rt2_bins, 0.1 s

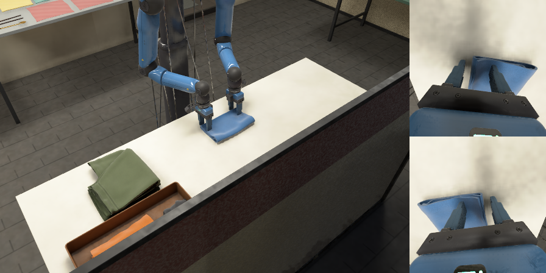R 334 -116 19, 11 0 -99, -99 1 -11, 56. L 334 91 19, 11 0 -99, 99 0 11, 56. Base. Camera 1419 -946 1246, -57 44 -69, 61 79 0

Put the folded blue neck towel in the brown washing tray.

0 129 128 128 127 126 128 146 129 128 128 128 128 128 147 128 128 128
